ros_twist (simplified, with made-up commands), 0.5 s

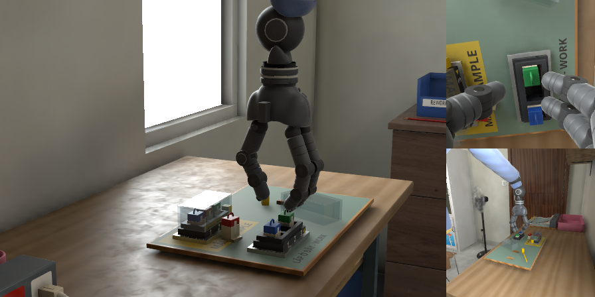R 699 213 95, 0 0 -100, -95 32 0, 39, tips 0 -28 176, 15 33 180, -15 35 181. Camera 448 1283 406, 30 -93 -21, -95 -31 0

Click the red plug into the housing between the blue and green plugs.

twist: {linear: {x: 0.063, y: 0.036, z: 0.008}, angular: {x: 0.00, y: -0.01, z: -1.27}}
gripper: {position: 0.040}
thumb: {thumb_x: 0.000, thumb_y: 0.000, thumb_z: 0.000}
index: {index_x: 0.000, index_y: -0.005, index_z: -0.001}
middle: {middle_x: 0.000, middle_y: -0.010, middle_z: -0.002}
